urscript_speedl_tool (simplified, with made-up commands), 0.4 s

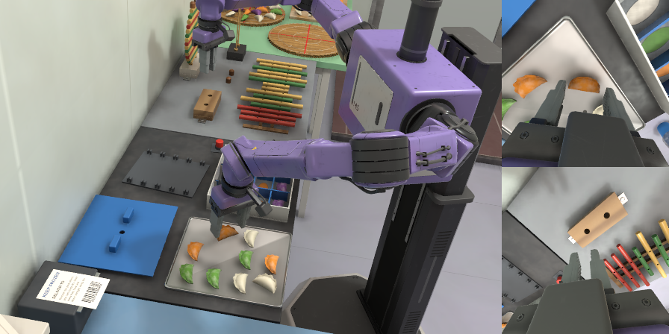R -62 764 1582, 0 100 0, 61 0 79, 18. L 25 886 1020, -7 99 12, 83 0 55, 59. Base. Camera 926, 5 57 82, 100 -9 0

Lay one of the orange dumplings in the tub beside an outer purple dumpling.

right: speedl(in_tool([0.000, 0.000, 0.000, 0.00, 0.00, 0.00]), a=5)
right: rq_move(206)
left: speedl(in_tool([0.000, 0.000, 0.001, 0.00, 0.00, 0.00]), a=5)
left: rq_move(96)
set_base([0.000, 0.000, 0.000])
